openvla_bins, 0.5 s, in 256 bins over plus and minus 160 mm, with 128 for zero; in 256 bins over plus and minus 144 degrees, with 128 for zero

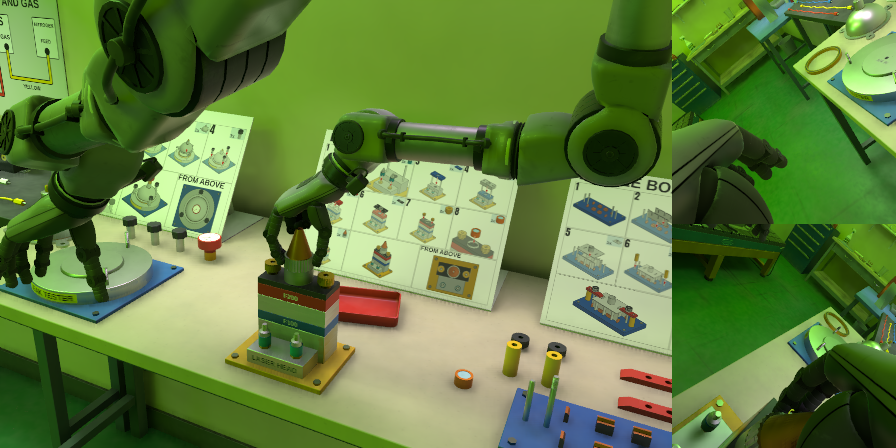R -57 50 949, -3 92 39, -98 -10 14, 38, tips 16 20 124, 23 73 125, 5 72 125, -12 43 56, -28 40 51. L -343 74 781, -4 93 38, 90 19 -39, 96, tips 15 12 123, 26 -105 124, 5 -106 125, -16 -106 122, -40 -102 103. Base. Camera 578, 4 -93 -38

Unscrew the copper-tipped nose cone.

128 127 127 130 82 109 61 128 127 129 128 129 129 128 129 129 128 128 128 128 128 128 128 128 128 128 128 128 255 128 128 128 128 128 128 128 128 128 128 128 128 128 128 128 128 128 128
